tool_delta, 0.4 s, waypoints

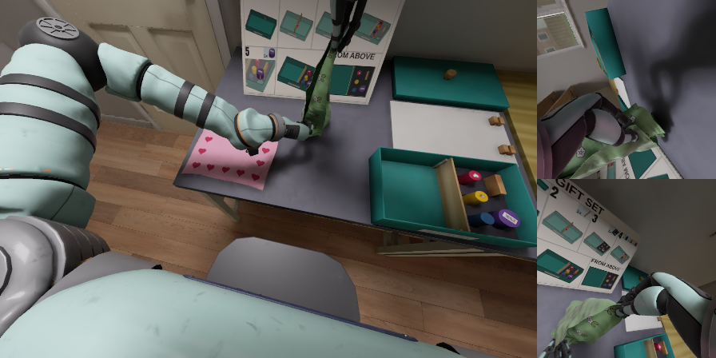R 120 212 371, 2 100 1, 76 -2 65, 0, tips 13 36 106, 18 43 106, 3 38 106. L 81 414 349, 33 52 79, -92 0 38, 0, tips 11 -31 105, 16 -42 105, 3 -39 106. Base. Head 13 54. Camera 488, -4 92 40, 100 5 0

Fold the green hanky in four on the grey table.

R487496500500500496500t501517494i499488495m501496498 L498511481504509502501t503483494i500511496m500505497 B500500500
